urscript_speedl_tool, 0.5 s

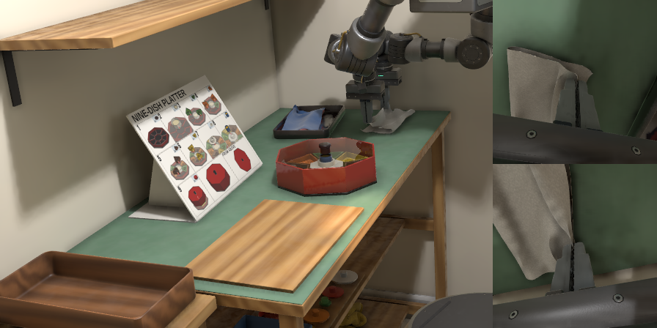R 394 659 2476, 1 100 3, -89 0 45, 2. L 312 655 2314, 4 99 10, -90 -1 45, 2. Base. Camera 695, -3 31 95, 99 10 0

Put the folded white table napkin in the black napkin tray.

speedl(in_tool([0.003, 0.006, -0.008, -0.02, 0.01, 0.00]), a=5) # right
rq_move(255) # right
speedl(in_tool([0.000, 0.008, -0.006, -0.02, 0.00, 0.00]), a=5) # left
rq_move(243) # left
set_base([0.000, 0.000, 0.000])
